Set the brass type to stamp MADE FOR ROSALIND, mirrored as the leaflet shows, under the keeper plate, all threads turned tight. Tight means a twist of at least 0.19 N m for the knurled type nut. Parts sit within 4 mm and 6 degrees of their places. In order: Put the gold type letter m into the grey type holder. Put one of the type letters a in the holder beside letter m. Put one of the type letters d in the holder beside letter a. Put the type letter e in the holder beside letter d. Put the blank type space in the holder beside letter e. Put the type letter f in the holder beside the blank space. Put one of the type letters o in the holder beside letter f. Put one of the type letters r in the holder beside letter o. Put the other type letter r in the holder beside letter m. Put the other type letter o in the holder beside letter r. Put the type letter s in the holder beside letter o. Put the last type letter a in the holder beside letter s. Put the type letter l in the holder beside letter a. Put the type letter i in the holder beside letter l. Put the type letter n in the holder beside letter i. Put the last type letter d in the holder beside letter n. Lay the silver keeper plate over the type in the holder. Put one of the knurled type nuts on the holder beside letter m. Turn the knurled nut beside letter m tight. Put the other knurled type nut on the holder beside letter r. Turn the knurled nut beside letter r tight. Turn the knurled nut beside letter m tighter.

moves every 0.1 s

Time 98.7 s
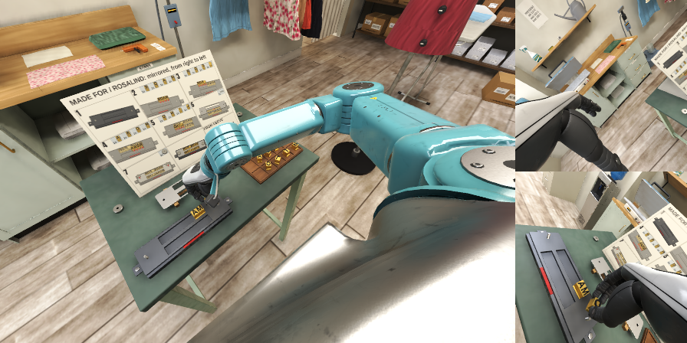C552 R464616314510599495411512544014t515532624i523561625m506561625e550563340 L363528262500600500563500422096t515512623i521394624m504394625e379530190 E462552

R463499473499532498500
R471500478499526498500
R482501487499516499500
R492501494500507500500
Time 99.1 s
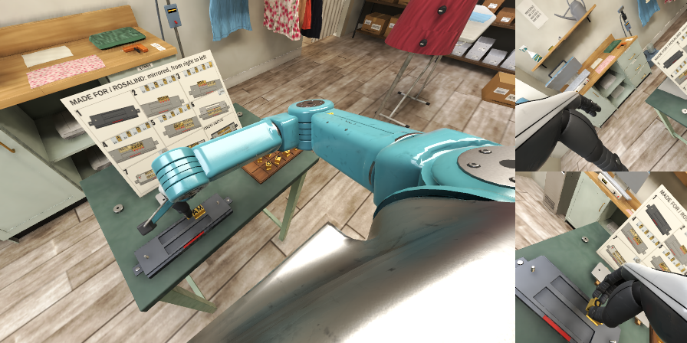C552 R453616306510599490430514570014t515532624i523561625m506561625e528570335 L363528262500600500563500422096t515512623i521394624m504394625e379530191 E462552

R499502499
R500503500
R500503500500500500500
hold
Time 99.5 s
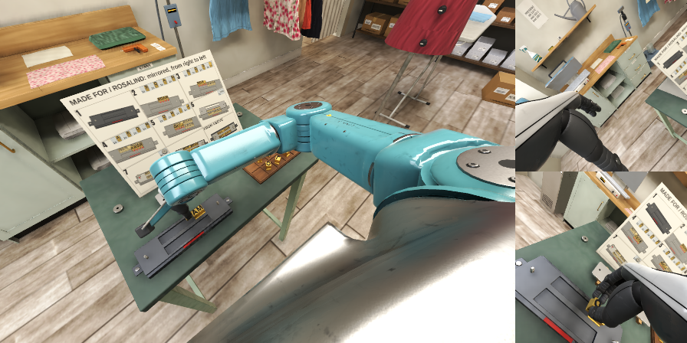C552 R453617305510599490431514571014t515532624i523561625m506561625e527571334 L363528262500600500563500422096t515512623i521394624m504394625e379530190 E462552

hold
R500501500
R500503500501502501500
R500506500501504501500
R500508499
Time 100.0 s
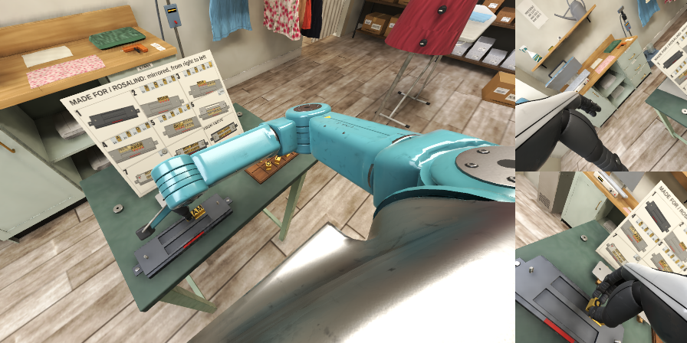C552 R453619305508599491433512573014t515532624i523561625m506561625e526572333 L363528262500600500563500422096t515512623i521394624m504394625e379530190 E462552

R500509500
R500508500
R500507501
hold
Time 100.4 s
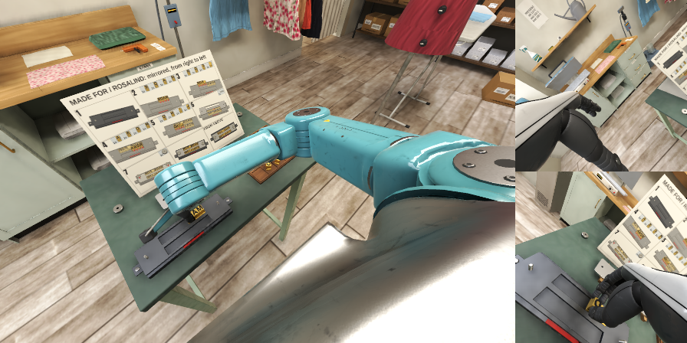C552 R453622305508599491433512573014t515532624i523561625m506561625e527574332 L363528262500600500563500422096t515512623i521394624m504394625e379530190 E462552

R499501502501500501500
R501501501504500503500
R503502500506500506500
R504502499507500506500
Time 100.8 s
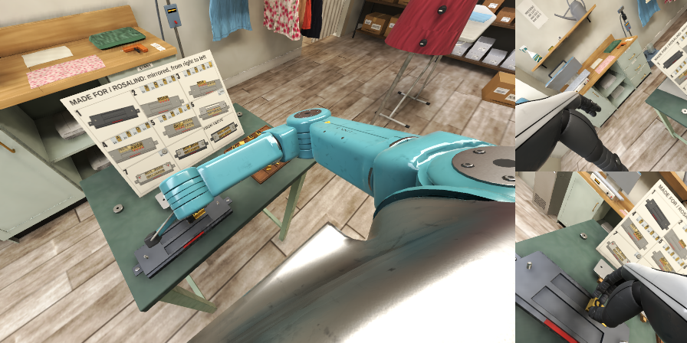C552 R453623306504600496432506574014t515532624i523560625m506561625e528575332 L363528262500600500563500422096t515512623i521394624m504394625e379530191 E462552

R503502499506500505500
R502501499503500503500
Re500498501
hold
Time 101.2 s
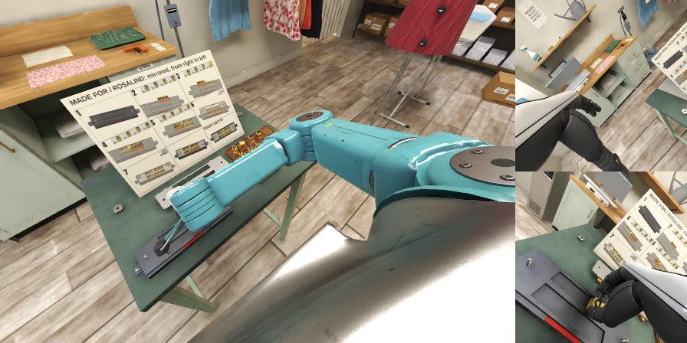C552 R454623306499600501432498574014t515532624i523560625m506561625e530576332 L363528262500600500563500422096t515512623i521394624m504394625e379530190 E462552

hold
R500501500t501507498i500496499m500497499
Rt500502500i500499500m500499500
Rt500499500i500501500m500501500
